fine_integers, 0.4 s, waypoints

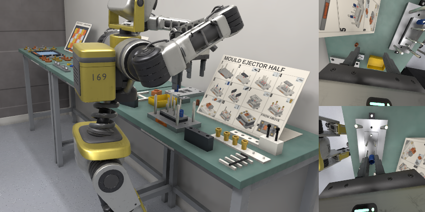R 293 111 160, 0 -1 -100, 88 47 0, 17. L 440 220 176, 0 0 -100, -98 -22 0, 68. Base. Camera -265 -1011 488, 38 87 -32, 92 -38 4
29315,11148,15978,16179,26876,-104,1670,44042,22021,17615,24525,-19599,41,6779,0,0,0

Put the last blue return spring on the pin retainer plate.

27746,16073,11140,16198,26920,20,800,44050,22015,17602,24566,-19561,82,6779,-2,2,4
